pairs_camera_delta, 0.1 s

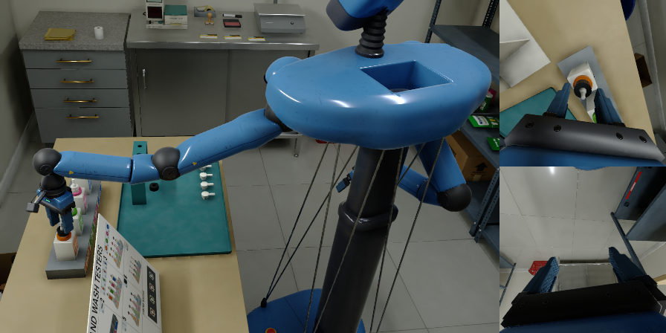R 399 75 1910, -28 41 87, -90 20 -38, 94. L -553 170 1412, -6 81 58, -86 -33 37, 46. Base. Camera 1160, 7 -81 -58

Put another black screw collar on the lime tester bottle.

R: position x=+0 y=+0 z=+0 | L: position x=+3 y=-39 z=+7 rotation rx=+0.6 ry=+0.3 rz=+0.9 grip=+8 | base forward=+0 left=+0 turn_left=+0.0
